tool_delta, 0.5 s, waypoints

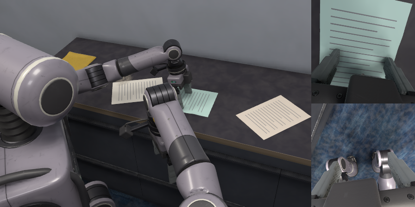R -30 672 586, 0 100 0, 35 0 -94, 94. L 36 823 1035, 15 99 -6, -39 0 -92, 89. Camera 1372, -6 63 78, 100 9 0

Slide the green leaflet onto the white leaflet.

R500500500500500500500 L445453500505499466501
